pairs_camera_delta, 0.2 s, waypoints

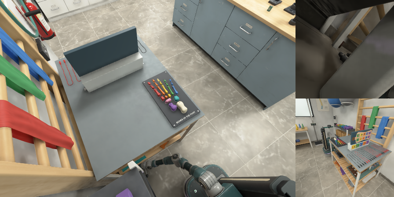R -168 752 1566, -50 43 75, -87 -22 -45, 30, tips 68 88 87, 33 132 109, 5 134 119, -20 125 114, -45 106 99. Base. Camera 1692, -2 -48 -88

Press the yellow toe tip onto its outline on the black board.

position x=+0 y=+0 z=+0 rotation rx=-0.1 ry=+0.0 rz=+0.0 grip=-3 thumb thumb_x=-2 thumb_y=+2 thumb_z=-1 index index_x=+1 index_y=+2 index_z=-3 middle middle_x=+0 middle_y=-1 middle_z=+1 ring ring_x=+0 ring_y=-2 ring_z=+1 little little_x=+0 little_y=+0 little_z=+0 | base forward=+0 left=+0 turn_left=+0.0
